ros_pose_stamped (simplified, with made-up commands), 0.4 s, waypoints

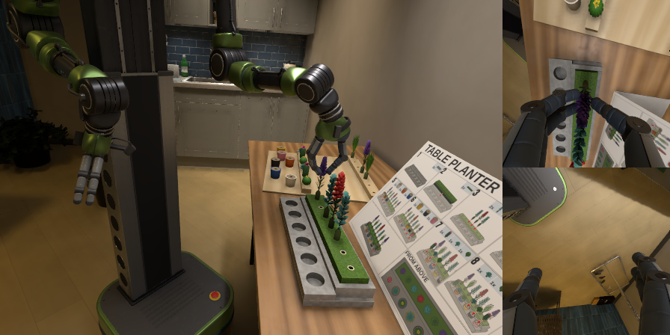R 136 -268 119, 7 -35 -93, 89 -40 22, 126, tips 0 -75 146, 12 74 147, -12 74 147. L 503 214 155, -2 -3 -100, 74 68 -3, 15, tips 0 15 145, 12 -17 145, -12 -17 146. Base. Camera 796 -467 453, -58 71 -40, 75 65 6
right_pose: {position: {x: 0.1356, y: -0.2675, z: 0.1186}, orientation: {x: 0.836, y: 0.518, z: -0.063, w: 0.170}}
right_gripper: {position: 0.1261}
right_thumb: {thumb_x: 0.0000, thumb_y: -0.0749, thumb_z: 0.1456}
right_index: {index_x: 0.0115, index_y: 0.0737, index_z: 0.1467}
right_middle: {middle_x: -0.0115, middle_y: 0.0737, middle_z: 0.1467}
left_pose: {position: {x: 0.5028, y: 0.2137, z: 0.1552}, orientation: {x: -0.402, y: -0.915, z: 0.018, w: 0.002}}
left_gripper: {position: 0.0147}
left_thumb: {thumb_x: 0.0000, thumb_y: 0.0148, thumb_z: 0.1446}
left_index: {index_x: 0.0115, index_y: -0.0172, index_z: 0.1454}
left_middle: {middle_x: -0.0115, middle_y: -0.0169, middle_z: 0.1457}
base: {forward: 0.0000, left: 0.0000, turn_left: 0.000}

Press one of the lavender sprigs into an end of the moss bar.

right_pose: {position: {x: 0.1375, y: -0.2669, z: 0.1186}, orientation: {x: 0.835, y: 0.519, z: -0.064, w: 0.171}}
right_index: {index_x: 0.0115, index_y: 0.0736, index_z: 0.1468}
right_middle: {middle_x: -0.0115, middle_y: 0.0736, middle_z: 0.1468}
left_pose: {position: {x: 0.5024, y: 0.2144, z: 0.1557}, orientation: {x: -0.402, y: -0.916, z: 0.019, w: 0.005}}
left_gripper: {position: 0.0006}
left_thumb: {thumb_x: 0.0000, thumb_y: -0.0072, thumb_z: 0.1336}
left_index: {index_x: 0.0115, index_y: -0.0012, index_z: 0.1394}
left_middle: {middle_x: -0.0115, middle_y: 0.0001, middle_z: 0.1397}
